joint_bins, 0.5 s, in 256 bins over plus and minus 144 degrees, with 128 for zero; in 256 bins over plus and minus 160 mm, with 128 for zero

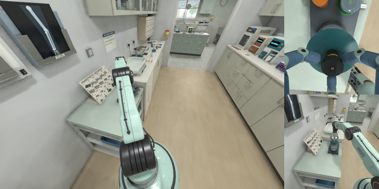R joints 76 61 41 5 77 142, 168 -668 207, 0 1 -100, -78 63 1, 43, tips 0 -30 132, 25 15 133, -26 15 132. Torso joints 314. Base. Head -89 41. Camera -30 126 774, 1 -75 -66, -100 -2 0

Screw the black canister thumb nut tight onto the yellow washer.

134 124 129 128 131 136 82 128 128 128 128 128 128 128 128 128 128 128 128 128 128 128
